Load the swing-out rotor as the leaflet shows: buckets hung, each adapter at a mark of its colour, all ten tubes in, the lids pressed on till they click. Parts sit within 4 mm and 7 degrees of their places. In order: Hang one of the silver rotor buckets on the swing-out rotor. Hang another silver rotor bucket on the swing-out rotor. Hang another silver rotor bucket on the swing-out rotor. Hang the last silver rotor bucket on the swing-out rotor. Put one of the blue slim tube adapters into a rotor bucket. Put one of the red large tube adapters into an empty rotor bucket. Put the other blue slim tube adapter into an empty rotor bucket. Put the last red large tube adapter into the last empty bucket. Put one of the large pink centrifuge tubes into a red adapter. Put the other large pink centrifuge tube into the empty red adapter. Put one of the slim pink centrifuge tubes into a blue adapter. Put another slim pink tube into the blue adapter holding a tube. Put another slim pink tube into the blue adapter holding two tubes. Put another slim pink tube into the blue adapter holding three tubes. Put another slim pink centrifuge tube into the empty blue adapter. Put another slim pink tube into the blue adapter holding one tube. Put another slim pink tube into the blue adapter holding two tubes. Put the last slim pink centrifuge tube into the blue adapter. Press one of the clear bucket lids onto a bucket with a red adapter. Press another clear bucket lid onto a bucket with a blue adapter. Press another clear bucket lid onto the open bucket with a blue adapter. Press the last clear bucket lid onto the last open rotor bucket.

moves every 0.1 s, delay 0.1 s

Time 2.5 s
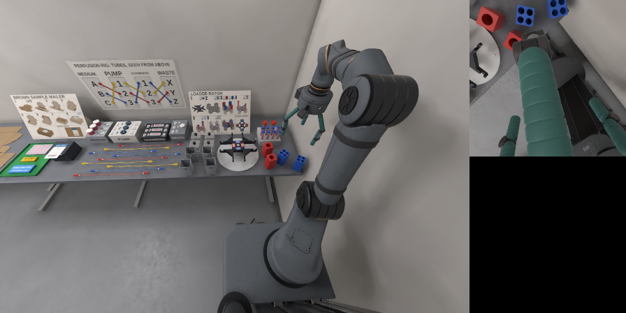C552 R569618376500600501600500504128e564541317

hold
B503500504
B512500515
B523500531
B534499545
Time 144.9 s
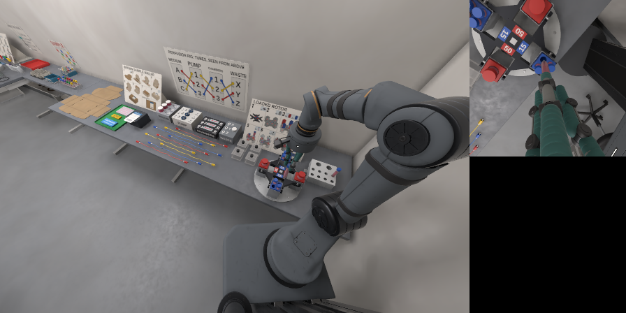C552 R557636348502600501583499444020e570539295

hold
hold
hold
R500502500500501502500
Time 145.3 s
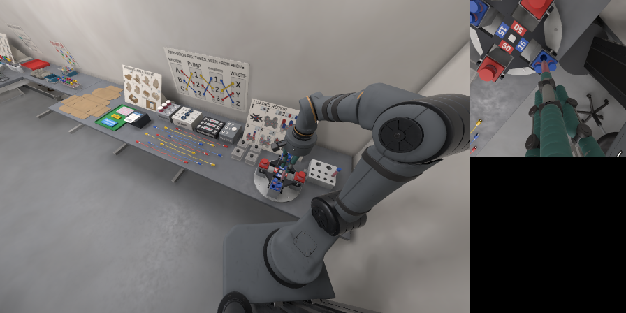C552 R556639347501600501583500444020e569539296

R500505500499501503500
R501512499
R501519500499500501500
R500523500
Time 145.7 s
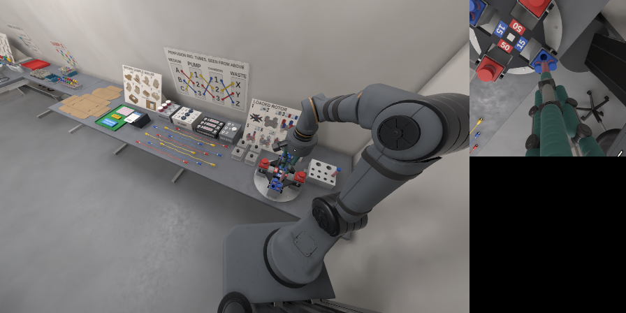C552 R556642347498600500583502444020e569539298

R500524500
R500528500
R500533500
R500532500e497509521
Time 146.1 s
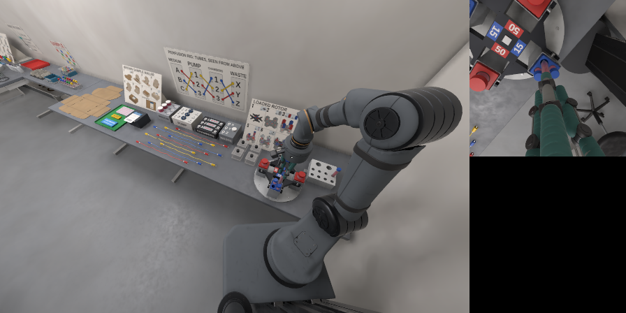C552 R556653348498600499583501444020e568541305

R500527500
R500520499
R500514500
R500508500
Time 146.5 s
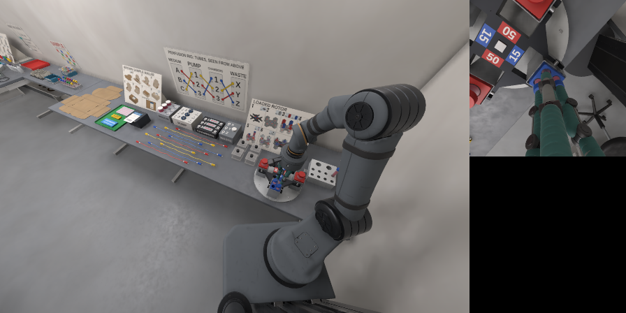C552 R556666347498600500583501444020e566545315

hold
hold
R500499500
hold
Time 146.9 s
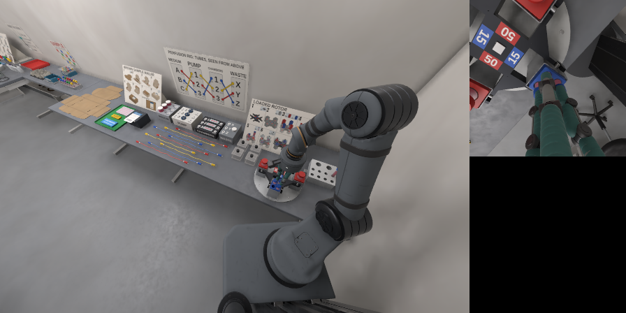C552 R556667347498600500583502444020e566545315

R500500501500500500510
R500500500500500500506
hold
hold
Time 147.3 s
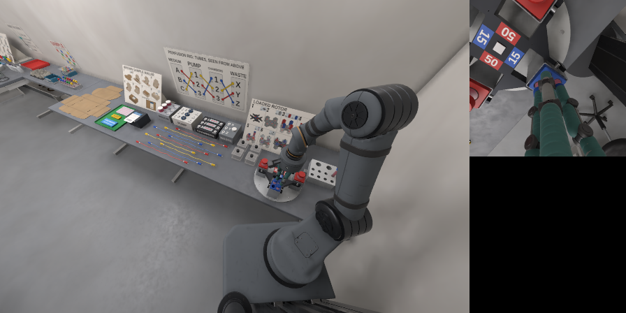C552 R556667348498600500583502444026e566545315

R500498500
R502489501
R506481502
R519481504
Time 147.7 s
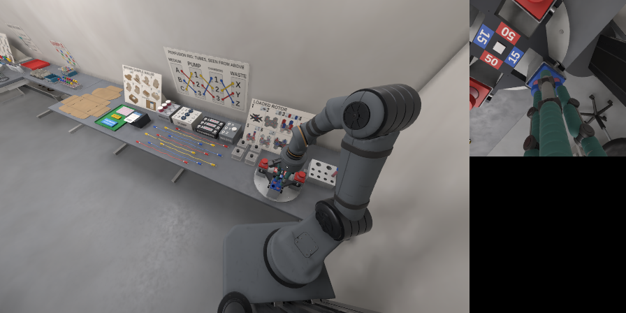C552 R556665347498600500583502444026e566545313

R533487507500500500503
R545496511
R551503513
R553506513500500499500
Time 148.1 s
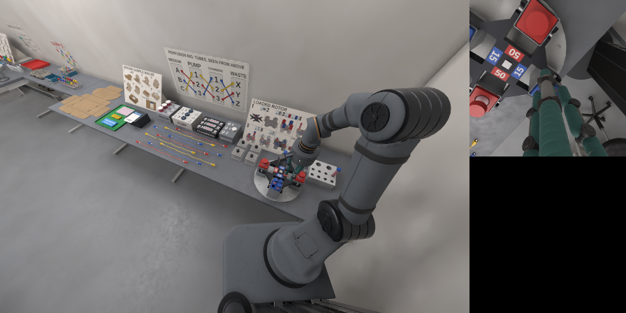C552 R569660351498600500583502444029e573544310

R553506513
R553505513501500499500
R554505513
R554506513
